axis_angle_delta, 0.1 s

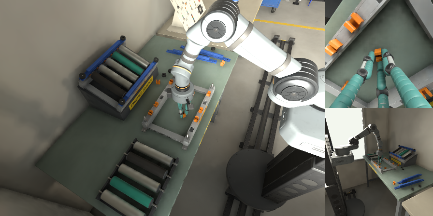R 549 108 31, 0 0 -100, 2 100 0, 20. Base. Camera 329 596 799, 35 -49 -80, -88 -47 -10

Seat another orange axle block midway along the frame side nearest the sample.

position: 0.3 -0.1 0.9; rotation: 0.00 0.00 -1.00 2.5; gripper: 1.2
